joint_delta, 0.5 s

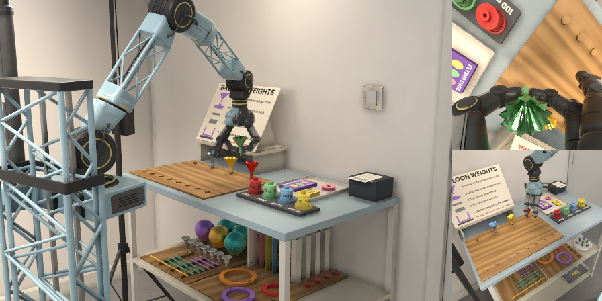R joints 26 30 23 99 -14 53 -108, 722 -97 143, 1 0 -100, -36 93 0, 9, tips 0 -20 157, 30 95 176, 0 12 160, -30 95 176. Torso joints 451. Camera -1037 -1296 584, 79 57 -20, 58 -81 -1

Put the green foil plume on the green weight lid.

R601487497545497472375491t500504498i500500500m500492497r500500499
